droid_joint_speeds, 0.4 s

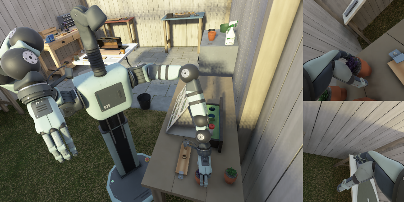R joints 162 26 53 79 77 -34 -43, 498 -211 1396, 0 0 -100, 100 0 0, 81, tips 13 -10 103, 18 89 104, 3 90 105, -11 90 102. L joints 107 27 21 84 -4 -3 -60, 583 198 905, -1 0 -100, -81 59 0, 71, tips 13 3 104, 20 -81 106, 5 -81 105, -8 -34 55. Torso joints 824. Base. Camera 857 -151 1693, -71 37 -60, 53 84 -12

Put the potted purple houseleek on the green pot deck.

[0.00, 0.00, 0.00, 0.00, 0.00, 0.00, 0.00, 0.00, 0.000, 0.000, 0.000, 0.000, 0.000, 0.000, 0.000, 0.000, 0.000, 0.000, 0.000, 0.000, 0.00, 0.00, 0.00, 0.00, 0.00, 0.00, 0.00, 0.43, 0.000, -0.037, 0.000, 0.000, 0.031, 0.000, 0.000, 0.034, 0.000, 0.000, 0.000, 0.000, 0.000, 0.000, 0.000, 0.000]
